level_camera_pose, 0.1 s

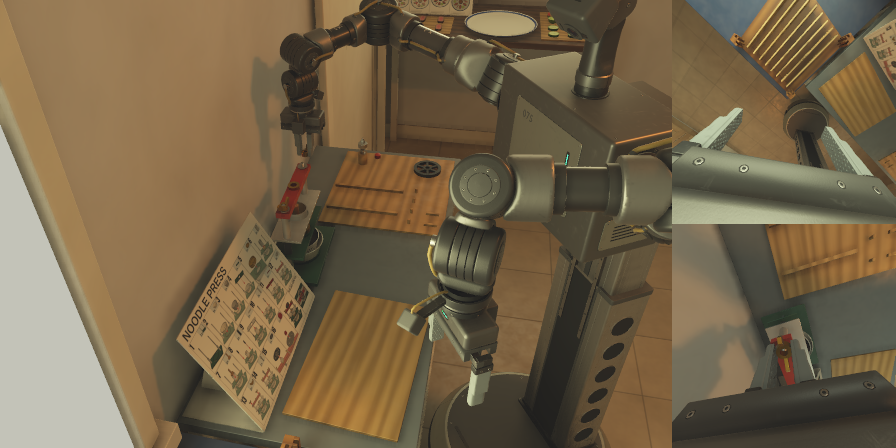R -117 888 1473, 0 100 1, 96 0 -27, 20. L 143 697 570, 0 100 0, -31 0 95, 110. Base. Camera 1168, -2 61 79, 100 4 0
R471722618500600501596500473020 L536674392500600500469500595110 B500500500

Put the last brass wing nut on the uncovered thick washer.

R469723615500600500597500477000 L536674393
